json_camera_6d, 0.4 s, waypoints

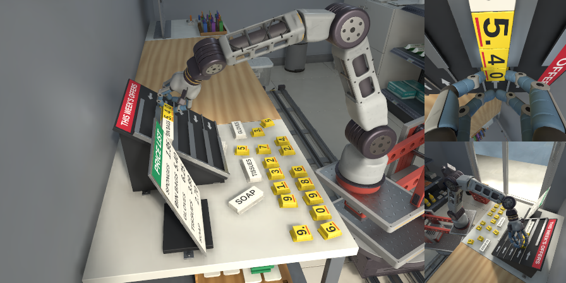R -138 -130 1042, -52 39 76, -84 -40 -37, 30, tips 18 -23 147, 18 23 146, -18 7 141, -18 -8 141. Base. Camera 629, -4 -84 -55
{"arm": {"position": [-0.138, -0.130, 1.042], "rotation": [-0.161, 0.828, -0.538, -0.837, -0.403, -0.371], "gripper": 0.030, "thumb": [0.018, -0.023, 0.147], "index": [0.018, 0.023, 0.146], "middle": [-0.018, 0.007, 0.141], "ring": [-0.018, -0.008, 0.141]}, "base": [0.000, 0.000, 0.000]}

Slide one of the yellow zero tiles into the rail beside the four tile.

{"arm": {"position": [-0.138, -0.127, 1.039], "rotation": [-0.159, 0.827, -0.539, -0.837, -0.403, -0.371], "gripper": 0.029, "thumb": [0.018, -0.024, 0.147], "index": [0.018, 0.024, 0.146], "middle": [-0.018, 0.006, 0.141], "ring": [-0.018, -0.008, 0.142]}, "base": [0.000, 0.000, 0.000]}
